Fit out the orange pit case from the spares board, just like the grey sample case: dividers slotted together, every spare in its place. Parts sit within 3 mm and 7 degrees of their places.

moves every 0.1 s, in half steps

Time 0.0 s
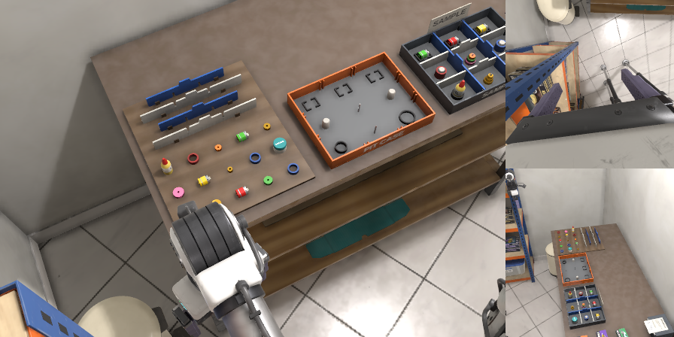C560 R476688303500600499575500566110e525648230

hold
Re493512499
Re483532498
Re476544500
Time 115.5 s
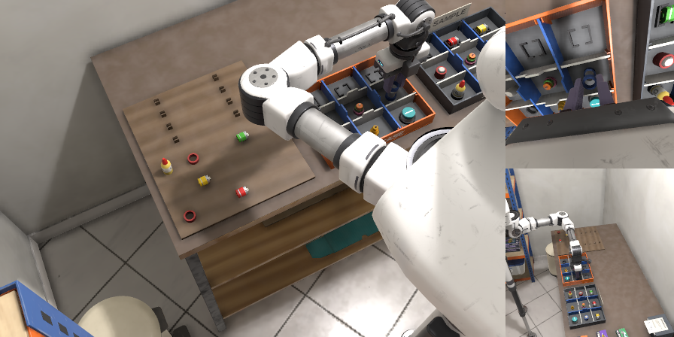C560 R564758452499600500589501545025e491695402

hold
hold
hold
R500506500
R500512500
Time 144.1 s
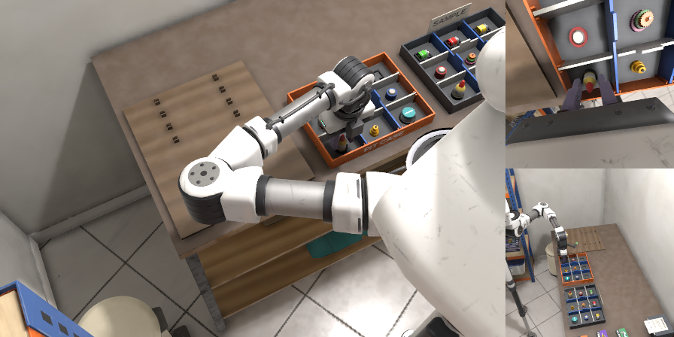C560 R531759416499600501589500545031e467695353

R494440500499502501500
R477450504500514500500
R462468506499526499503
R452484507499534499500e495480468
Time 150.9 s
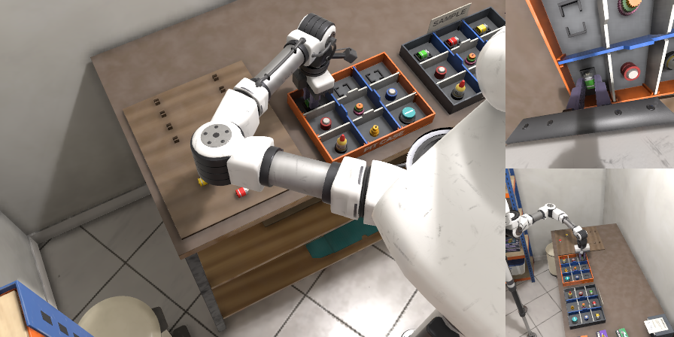C560 R515763447499600500544500410019e471694370

R500510500
R500506500
hold
hold
R500502500500500500510
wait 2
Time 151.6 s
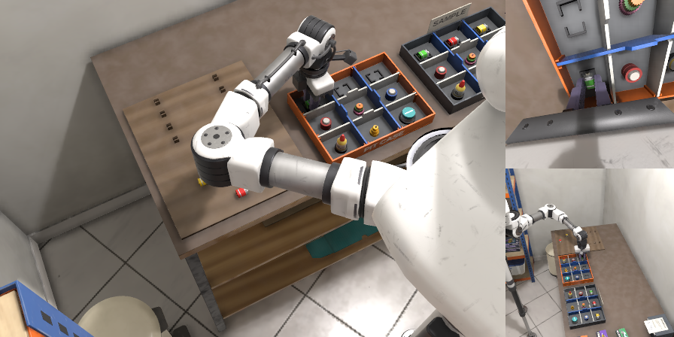C560 R515765447499600500544500410019e471695370

hold
hold
R499502499
R499494499
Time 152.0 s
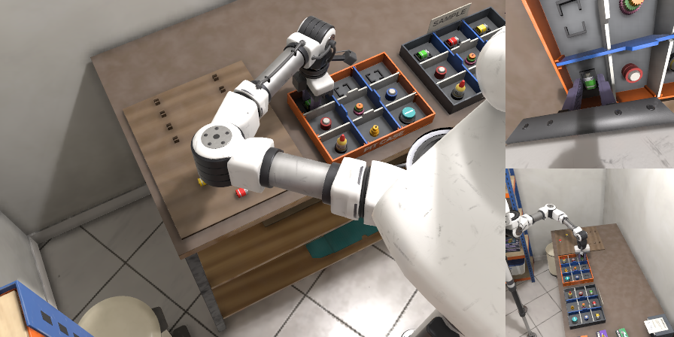C560 R515765447499600500544500410029e471695370

R500482500
R500464500
R499446499
R488444483499500499505e491468481
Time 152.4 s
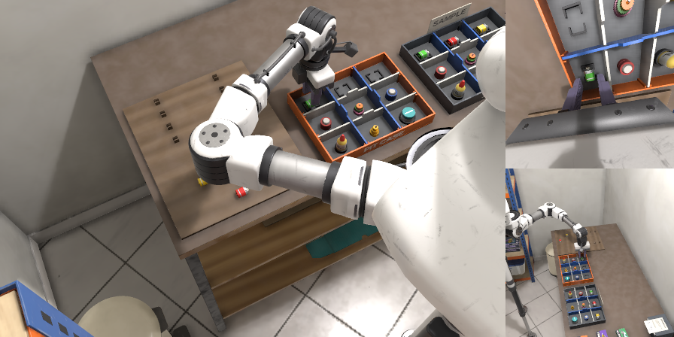C560 R515756447499600500544500410029e471692370

R470456459e483472451
R456472435e477482422
R447486421e478486406
R443496417
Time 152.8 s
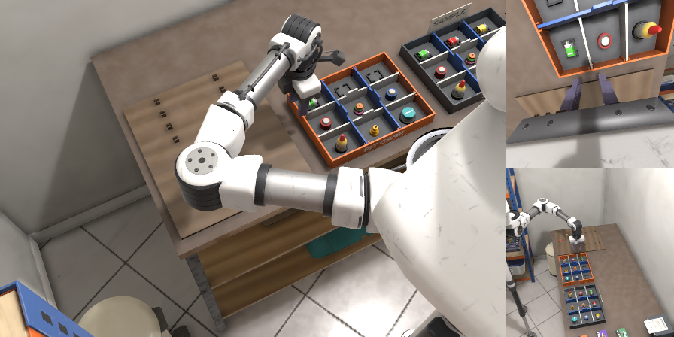C560 R505751433499600499545500410034e467687355

R441500413500500500500
R440498412
R440500412e504492392
R439500413e511490393
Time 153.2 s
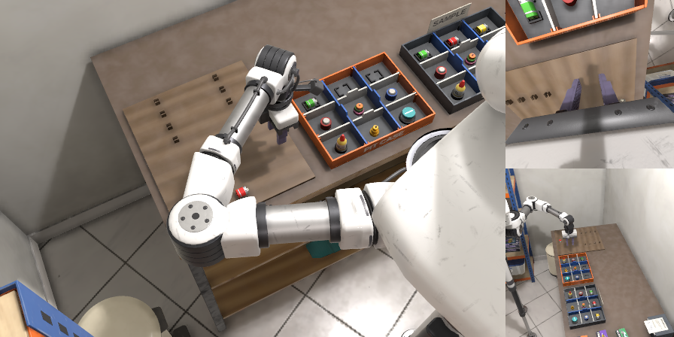C560 R493751414499600500544500410034e466687331

R439500413500502500500e519490392
R441502413e524490394
R443504414
R446512423
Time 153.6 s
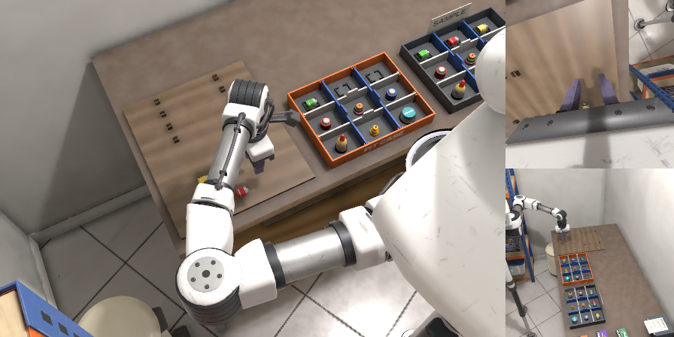C560 R480751395499600500544500410034e471685309

R452526431
R465534449
R482532472
R493522490
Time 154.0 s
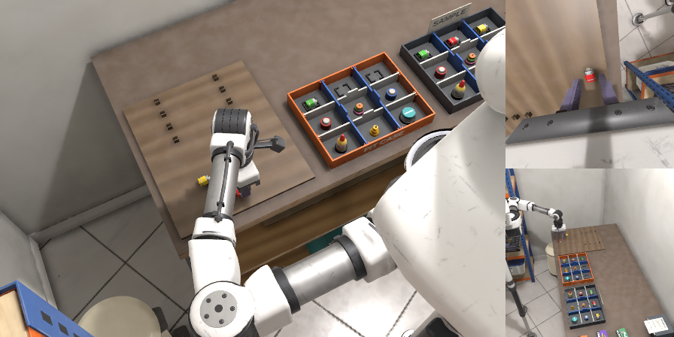C560 R474758386500600500543500410034e476688297

R499510499
hold
hold
hold
R500510500499496501500
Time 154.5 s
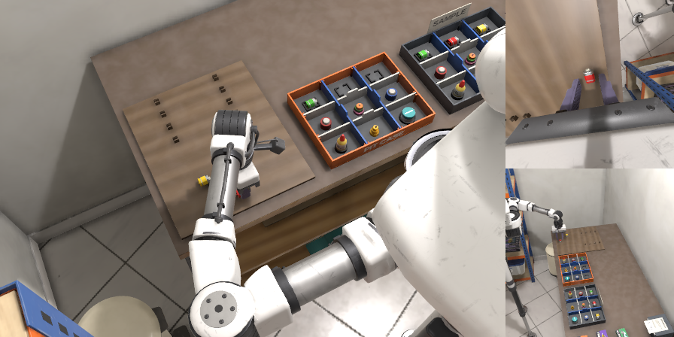C560 R474759386499600500544500410034e476689297

R500520500499494501500
R499524501500494500500
R499520501
R500514500
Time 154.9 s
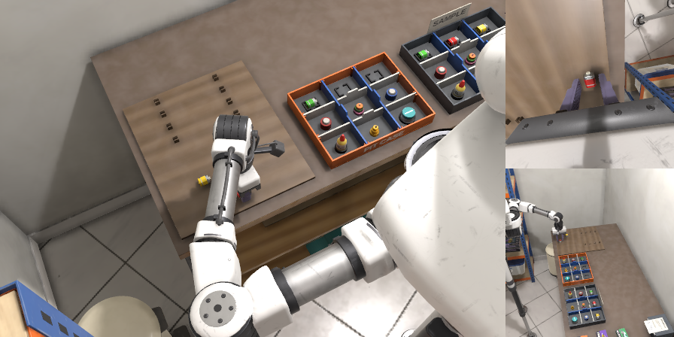C560 R474763386499600499547500412034e476691298

Re499494504
hold
R499498499500500500466
hold
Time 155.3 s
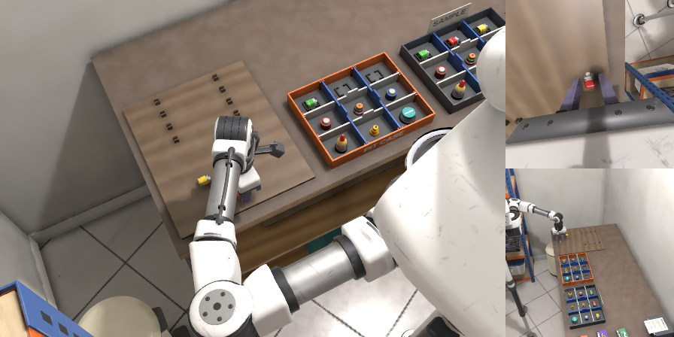C560 R474764386499600499547500412034e476690298

hold
hold
hold
hold
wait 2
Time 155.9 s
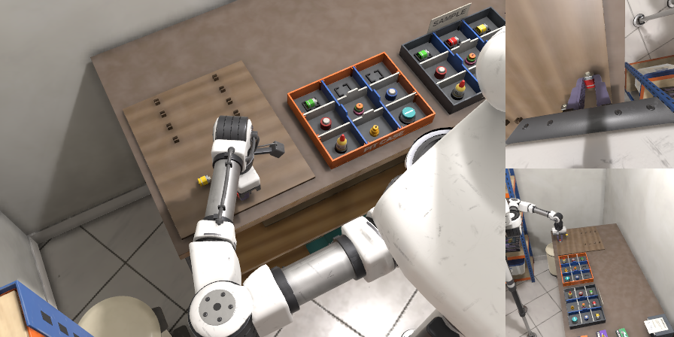C560 R474764386499600499547500412019e476690298

R501488501
R503472503
R510454512
R521444525
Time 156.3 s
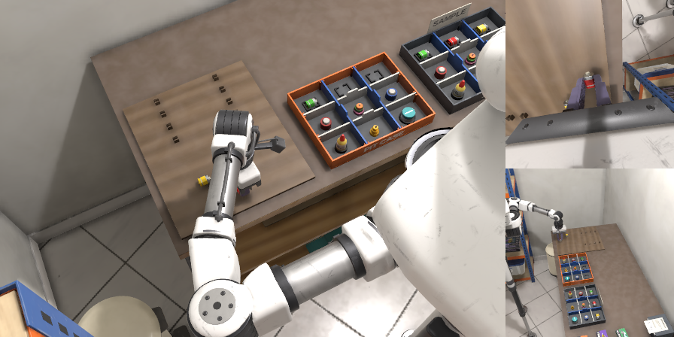C560 R475758387499600499547500412019e475688299

R537448542
R550460558499502499500
R561478570e468488585
R568492577
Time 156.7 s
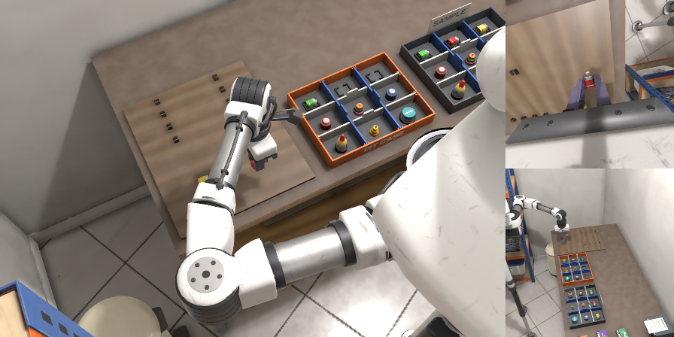C560 R485750399499600499546499411019e470684311

R572498581
R572500581
R571500579e487504608
R571500579e494498612
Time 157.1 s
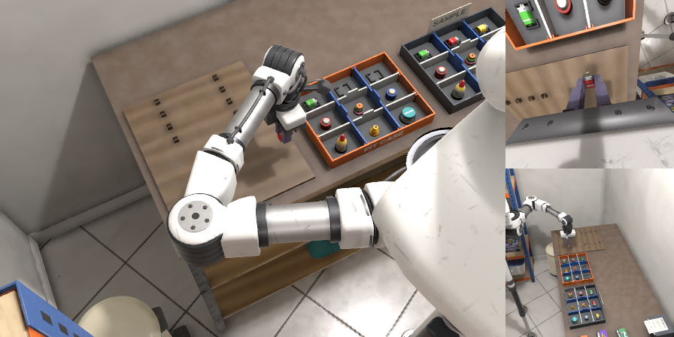C560 R500749416499600499546499411019e465686334

R572500581
R571502582
R570500581
R571500579e524504607
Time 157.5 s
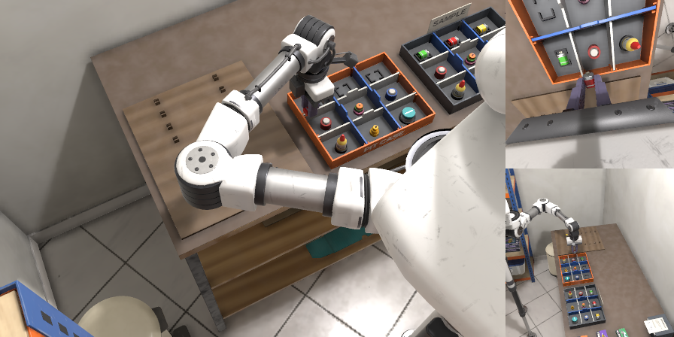C560 R515749433499600499546499411019e467687358

R571500579501502501500e531502605
R571502579e538502603
R567508575e539506591
R559516568501500499500e540510578
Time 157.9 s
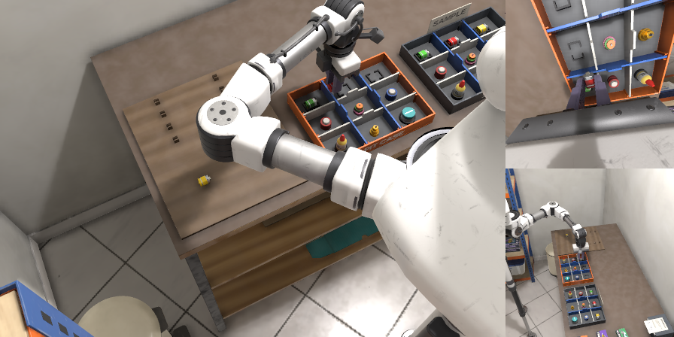C560 R529750450499600499546499411019e475687380

R541534547e530518553
R522550526
R507550510
R503536503
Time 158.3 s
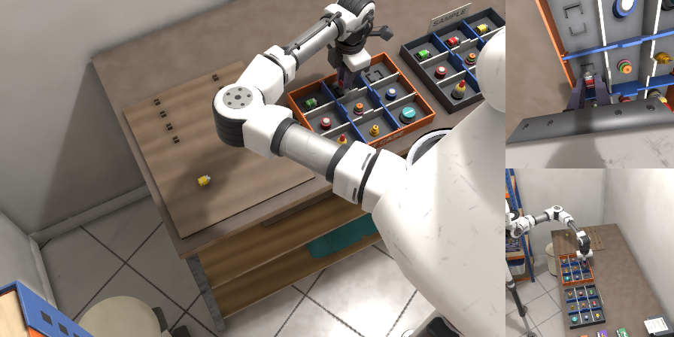C560 R535758457499600499546499411019e480692388

R500518500
hold
hold
R500504500
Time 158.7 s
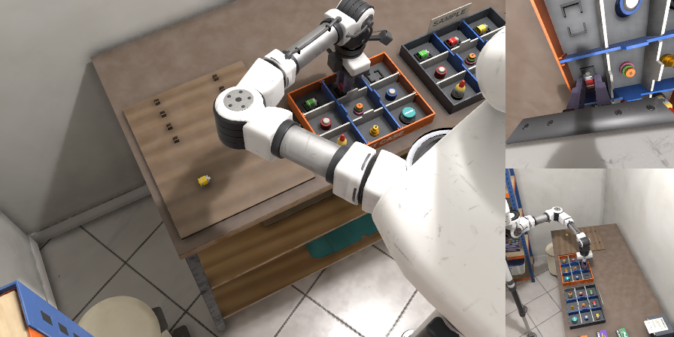C560 R535761457499600499545500411019e480694388

R499510501
R499514501
R500512500
R501512499
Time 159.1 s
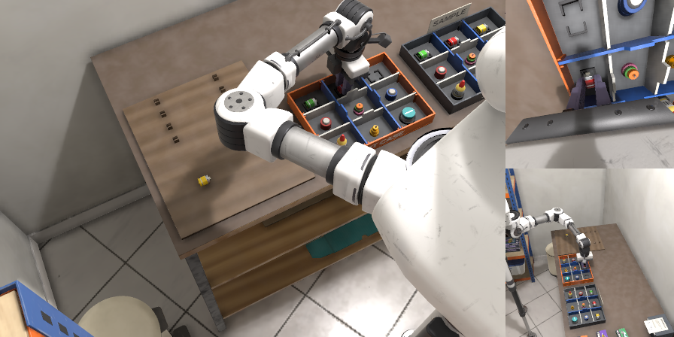C560 R535764458499600499546500411019e480695388

R500510500
R500506500
hold
hold
R500504500500500500510
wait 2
